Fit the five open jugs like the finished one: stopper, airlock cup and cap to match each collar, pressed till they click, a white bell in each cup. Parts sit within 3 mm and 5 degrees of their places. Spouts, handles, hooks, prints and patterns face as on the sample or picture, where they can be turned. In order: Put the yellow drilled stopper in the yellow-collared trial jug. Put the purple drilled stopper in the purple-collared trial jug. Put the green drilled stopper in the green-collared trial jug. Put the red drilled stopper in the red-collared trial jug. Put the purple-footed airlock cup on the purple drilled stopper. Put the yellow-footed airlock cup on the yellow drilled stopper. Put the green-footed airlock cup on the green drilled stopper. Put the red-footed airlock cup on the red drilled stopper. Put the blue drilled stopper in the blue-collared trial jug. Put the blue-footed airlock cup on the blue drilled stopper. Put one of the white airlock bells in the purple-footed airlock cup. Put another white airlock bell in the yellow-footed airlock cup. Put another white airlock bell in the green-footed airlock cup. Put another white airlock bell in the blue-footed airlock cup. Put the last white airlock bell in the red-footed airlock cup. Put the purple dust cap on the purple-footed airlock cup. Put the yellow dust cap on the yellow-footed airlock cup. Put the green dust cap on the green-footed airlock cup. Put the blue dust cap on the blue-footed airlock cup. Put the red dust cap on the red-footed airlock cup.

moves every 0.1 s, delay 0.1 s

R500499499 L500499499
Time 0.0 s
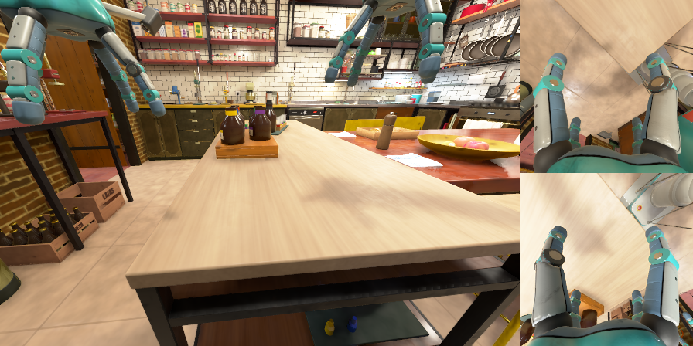C524 R542493319500600500400500494126t500427623i572500623m500572623r428500623e607453288 L448503306500600500600500506126t500573623i573500623m500427623r427500623e383461276 E496523

B500500502
B499500506
B498500513
R500498498 L500498498 B497500520
B496501526
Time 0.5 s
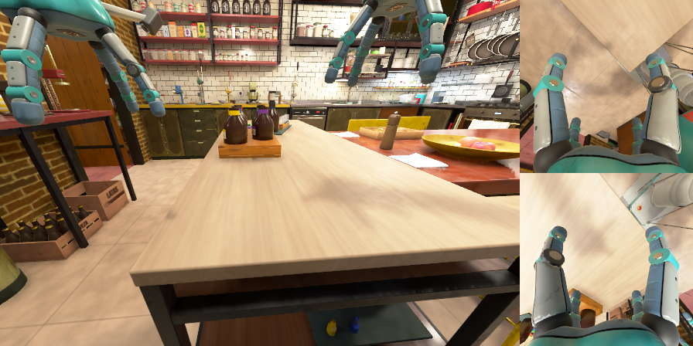C524 R542493319500600500400500494126t500427623i572500623m500572623r428500623e607453287 L448504306499600500600501506126t500573623i573500623m500427623r427500623e384461277 E496523

R499498499 B495502531
L499499499 B494503537
B493504543
B492505549
L500498499 B491506556
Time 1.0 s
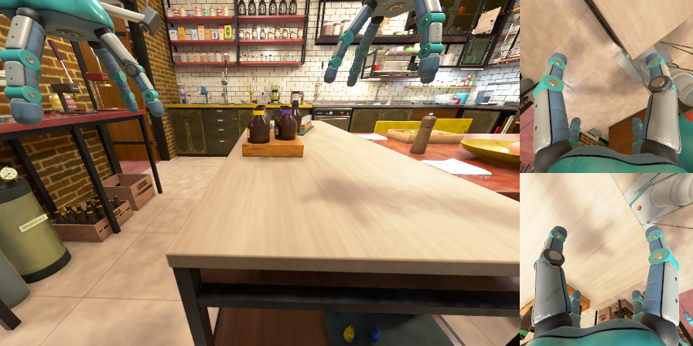C524 R542493319500600500400500494126t500427623i572500623m500572623r428500623e608453287 L448504306500600500600500506126t500573623i573500623m500427623r427500623e384461278 E496523

B490508564
R499499500 B490509571
B490511577
L499499500 B489513583
R500499500 B489514588
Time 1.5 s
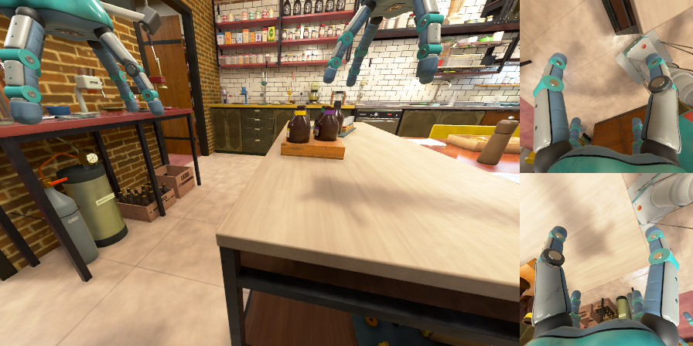C523 R542493319500600500400500494126t500427623i572500623m500572623r428500623e608453286 L448503306500600500600500506126t500573623i573500623m500427623r427500623e384461279 E496523

B489516597
R498499500 L499499500 B489518602
B490520607
L500499499 B490522609
R500499500500499500500 L499499500500499500500 B490524609
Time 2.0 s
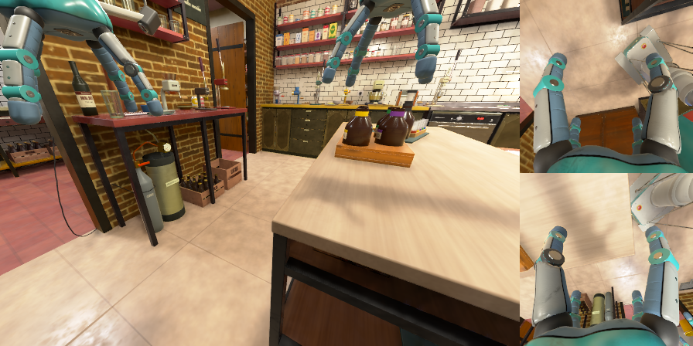C523 R542493319500600500400500494126t500427623i572500623m500572623r428500623e608453286 L447503306499600500600501506126t500573623i573500623m500427623r427500623e385461280 E496523

R500499500 B489527610
B489529611
B489531612
B489534614
B488536612
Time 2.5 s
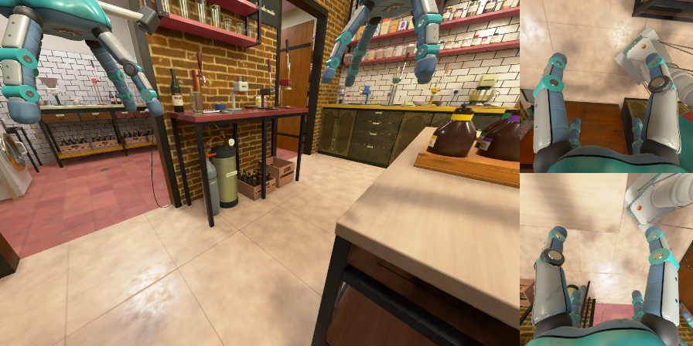C523 R541493319500600500400500493126t500427623i572500623m500572623r428500623e608453285 L447503306500600500600500506126t500573623i573500623m500427623r427500623e385461280 E496523

B488539610
B488542607
B488544606
B488547602
B488549601
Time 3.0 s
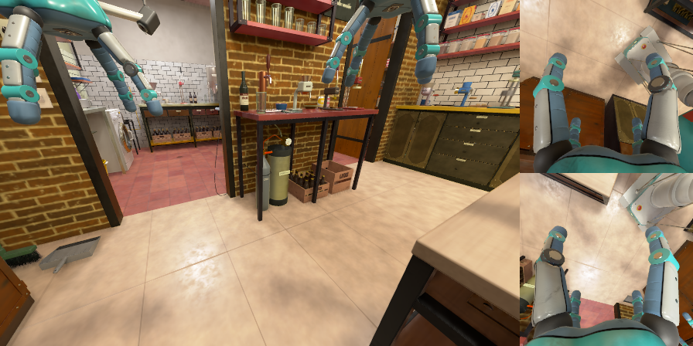C523 R541493319500600500400500493126t500427623i572500623m500572623r428500623e608453286 L447503306500600500600500506126t500573623i573500623m500427623r427500623e384461279 E496523

L499499500 B489552595
R500499500 B489554588
B490557575
B490560568
B490562564
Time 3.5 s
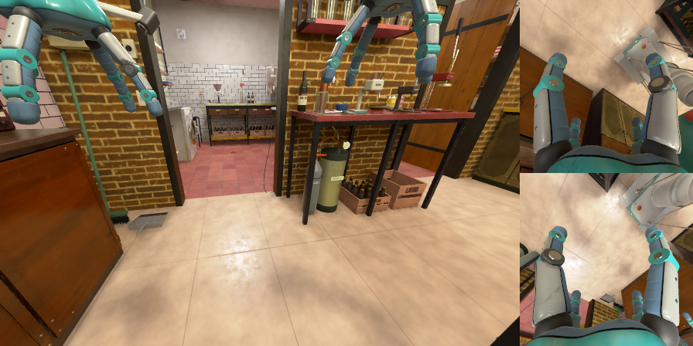C523 R541493319500600500400500493126t500427623i572500623m500572623r428500623e608453286 L447503306499600500600501506126t500573623i573500623m500427623r427500623e384461279 E496523

B490565555
R501499499500501500500 L501499500500501500500 B490566550
B491568549
B491569552
B493570547
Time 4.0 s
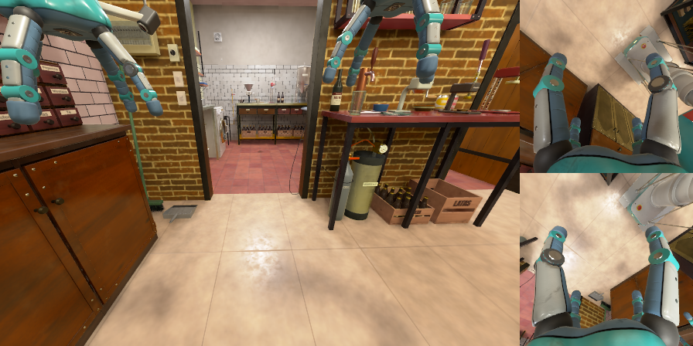C523 R542493319500600500400500494126t500427623i572500623m500572623r428500623e607453287 L447503306499600500600501506126t500573623i573500623m500427623r427500623e383461278 E496523

B494571542
B497572539
R500498498 B499573533
B503574520
L501501502 B508575499
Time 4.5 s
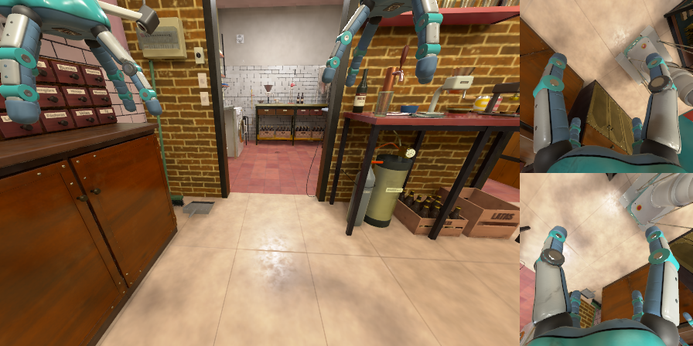C523 R542493319500600500400500494126t500427623i572500623m500572623r428500623e607453288 L447503306500600500600500506126t500573623i573500623m500427623r427500623e383461276 E496523

R502499499 L502498500 B514575484
B519576465
B523575457
R501498498 B527574452
L501499499 B531573448
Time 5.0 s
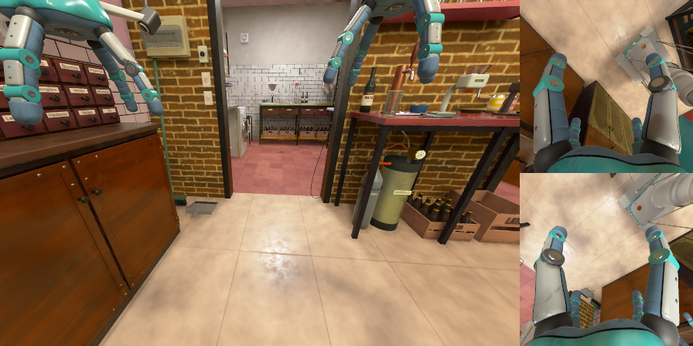C524 R542493319500600500400500494126t500427623i572500623m500572623r428500623e606453288 L448503306500600500600500506126t500573623i573500623m500427623r427500623e383461274 E496523

B536571443
R501500500 B540569439
B543567435
B547565432
B552562428
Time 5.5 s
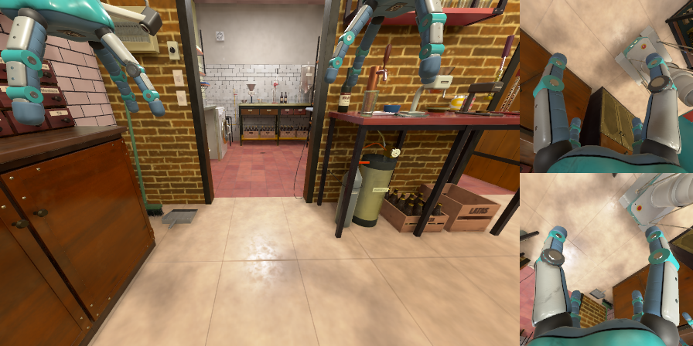C523 R542493319500600500400500494126t500427623i572500623m500572623r428500623e606453288 L448504306500600500600500506126t500573623i573500623m500427623r427500623e383461272 E496523

B556559425
R501500502 B558557420
B560554418
L501498500 B562550417
B564547414
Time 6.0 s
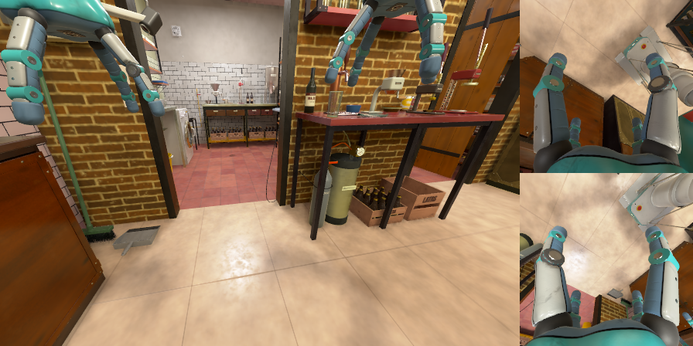C523 R542493319500600501400500494126t500427623i572500623m500572623r428500623e606453287 L448503306500600500600500506126t500573623i573500623m500427623r427500623e382461271 E496523

B564543410
R501498499 B565539409
B565535409
R501499500 L501499500 B567531408
B569526406
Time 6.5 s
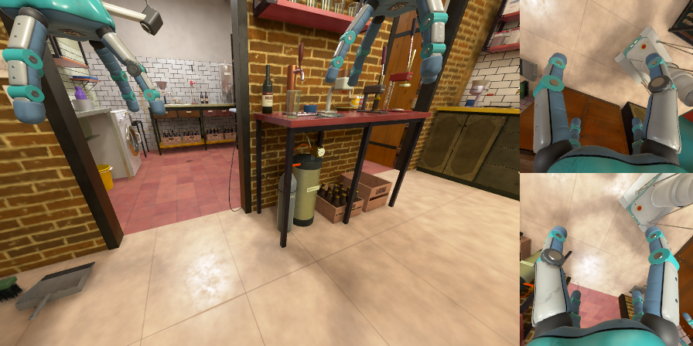C523 R542493319500600500400500494126t500427623i572500623m500572623r428500623e606453287 L448503306500600500600500506126t500573623i573500623m500427623r427500623e382461270 E496523

B570522404
B571518404
B572513405
R501499500 L501499500 B574509404
B575505402
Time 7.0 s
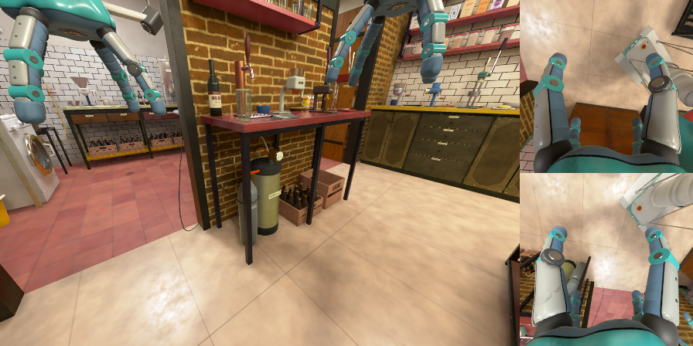C523 R543493319500600500400500494126t500427623i572500623m500572623r428500623e606453287 L448503306500600500600500506126t500573623i573500623m500427623r427500623e382461269 E496523

B574501403
B574497407
B574493415
L501499500 B574490423
B572488433
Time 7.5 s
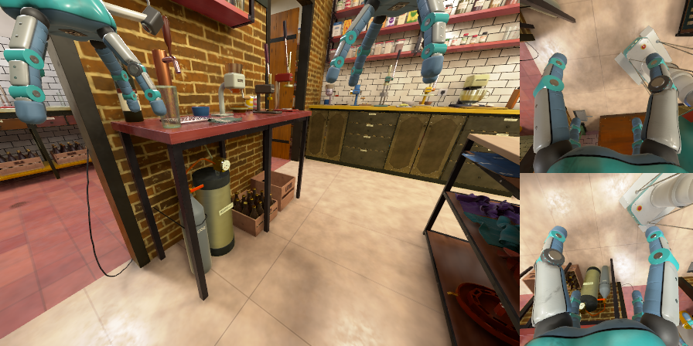C523 R543493319500600500400500494126t500427623i572500623m500572623r428500623e605453287 L448503306500600500600500506126t500573623i573500623m500427623r427500623e382461268 E496523

B570486448
B569485463
R499500501 B565484467
R500499500 L500499499 B561483468
B557482471
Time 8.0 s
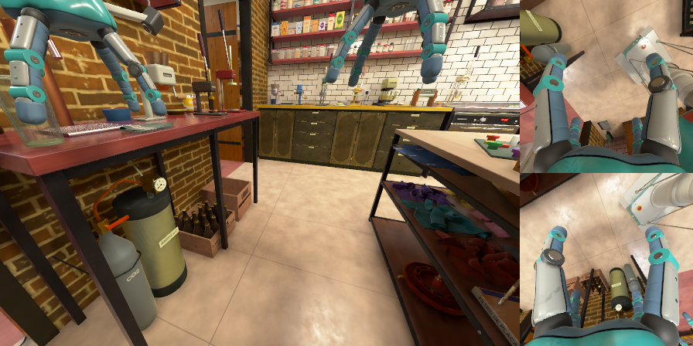C524 R543493319500600500400500494126t500427623i572500623m500572623r428500623e606453286 L448504306500600500600500506126t500573623i573500623m500427623r427500623e383461270 E496523

B554481475
B550480478
B547479480
B542478483
B538477488
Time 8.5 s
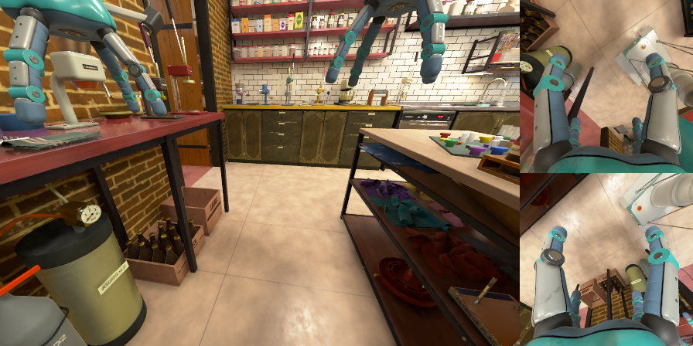C524 R543493319500600500400500494126t500427623i572500623m500572623r428500623e606453287 L448504306500600500600500506126t500573623i573500623m500427623r427500623e383461272 E496523

B533476492
B528475495
L500498498 B523475499
R500498498 B519474504
B514473507
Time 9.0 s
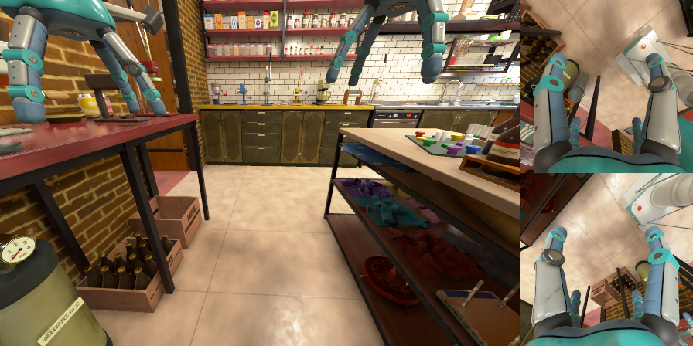C524 R543493319500600500400500494126t500427623i572500623m500572623r428500623e607453287 L448503306500600500600500506126t500573623i573500623m500427623r427500623e383461274 E496523

B509473511
R500498498 B504472516
hold
B500472513
B506474499
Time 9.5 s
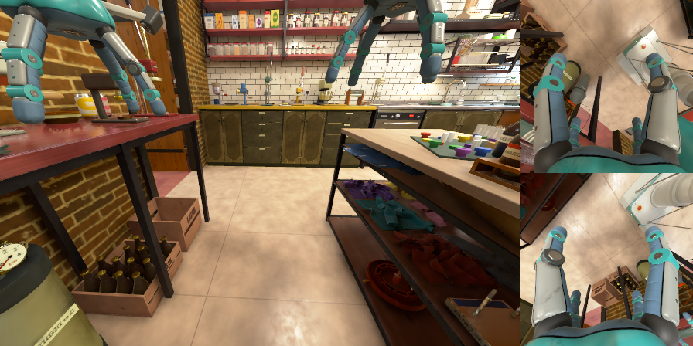C524 R542493319500600500400500494126t500427623i572500623m500572623r428500623e607453287 L448503306500600500600500506126t500573623i573500623m500427623r427500623e384461276 E496523

B513474502
B520474513
B526474516
B532474517
B538475517
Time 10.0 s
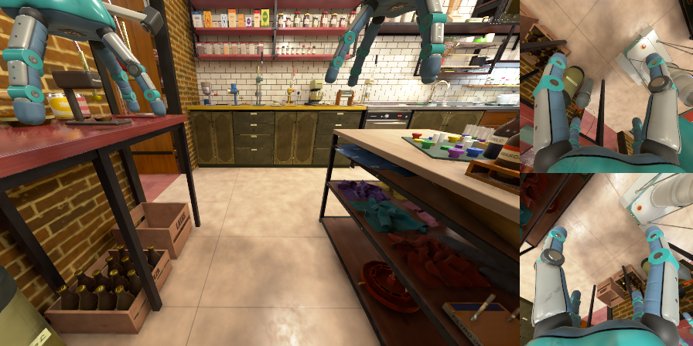C523 R543493319500600500400500494126t500427623i572500623m500572623r428500623e607453286 L448503306500600500600500506126t500573623i573500623m500427623r427500623e384461274 E496523

B543475517
B548476516
B553477515
L500499499 B558477515
B561478514
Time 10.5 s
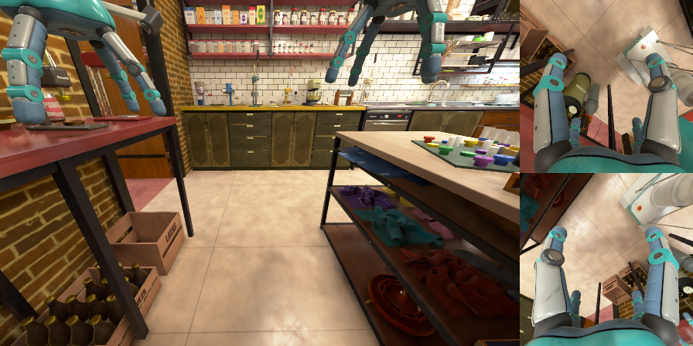C523 R543493319500600500400500494126t500427623i572500623m500572623r428500623e607453285 L448503306500600500600500506126t500573623i573500623m500427623r427500623e383461273 E496523

B565479514
B567480514
B570480514
B571481513
B572482513
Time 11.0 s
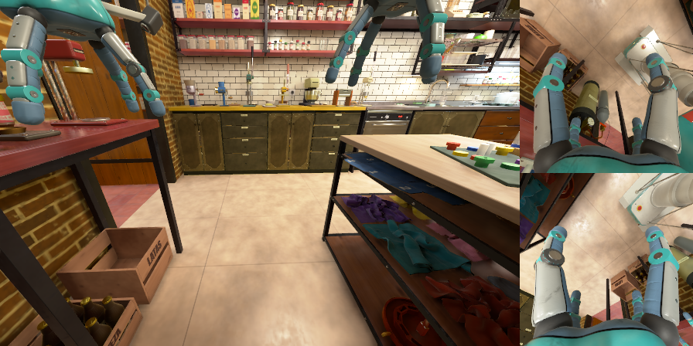C524 R543493319500600500400500494126t500427623i572500623m500572623r428500623e607453284 L448503306500600500600500506126t500573623i573500623m500427623r427500623e383461271 E496523

B573483513
B573483513
B572484513
B570485514
B568486514
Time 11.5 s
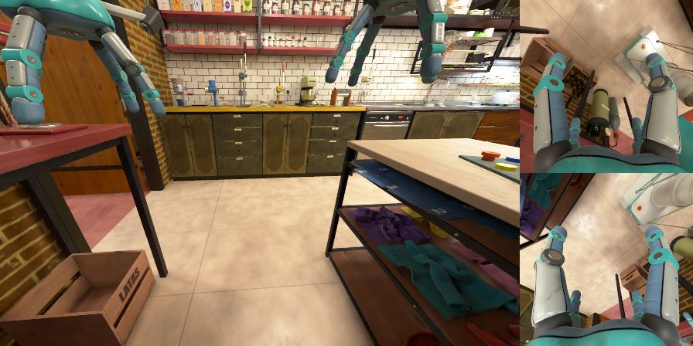C524 R543493319500600500400500494126t500427623i572500623m500572623r428500623e607453284 L448503306500600500600500506126t500573623i573500623m500427623r427500623e383461272 E496523

R499498498 B567486514
B564487514
B560488515
B556488516
B552489517
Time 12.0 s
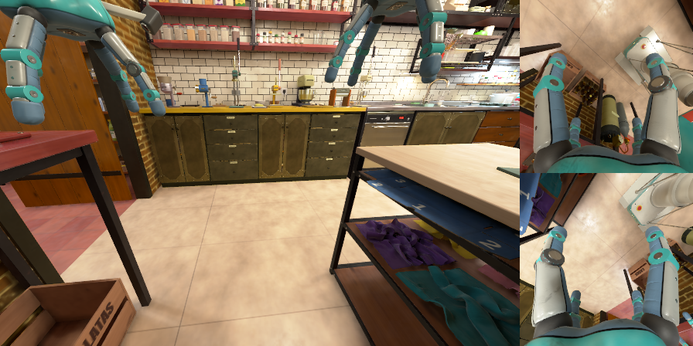C524 R542493319500600500400500494126t500427623i572500623m500572623r428500623e607453285 L448503306500600500600500506126t500573623i573500623m500427623r427500623e383461272 E496523

B547489517
B541490517
B536490518
B530490519
B524491520
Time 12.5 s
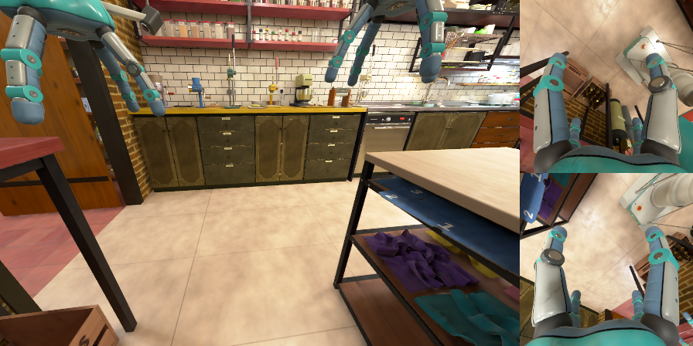C524 R542493319500600500400500494126t500427623i572500623m500572623r428500623e607453286 L448504306500600500600500506126t500573623i573500623m500427623r427500623e383461274 E496523

B518491521
L499498498 B511491521
L499498498
B501492507
B501493493
